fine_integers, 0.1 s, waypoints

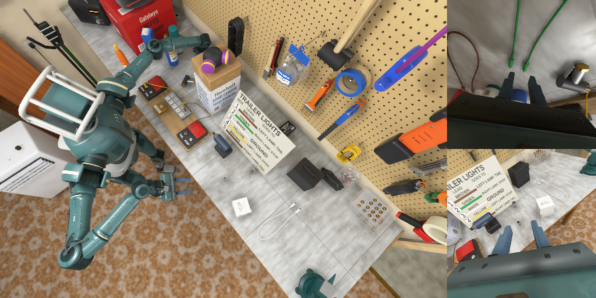R 490 -179 296, 78 28 -56, 33 -95 -3, 40. L 332 697 69, -37 7 -93, -16 -99 -1, 30. Base. Camera 665 -312 1274, -5 32 -95, 99 15 0
49009,-17877,29551,-25981,-4166,-13660,4035,33184,69661,6873,-30316,2408,5864,2967,0,0,0

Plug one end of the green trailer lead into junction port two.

48964,-17894,29552,-26036,-4049,-13683,4035,32839,69805,5536,-30325,2428,5822,2967,-1,-4,-3
